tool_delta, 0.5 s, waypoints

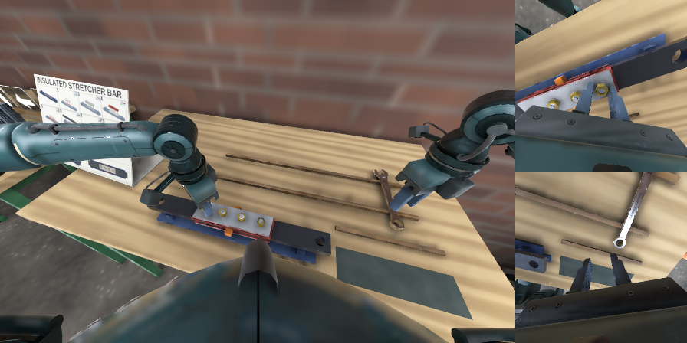R 330 327 220, 0 100 0, 97 0 25, 34. L -135 375 242, 0 100 1, -65 -1 76, 28. Base. Head 0 46. Camera 454, 0 72 70, 100 0 0

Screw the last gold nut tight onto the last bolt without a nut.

R500500500 L500501500500500377500 B500500500
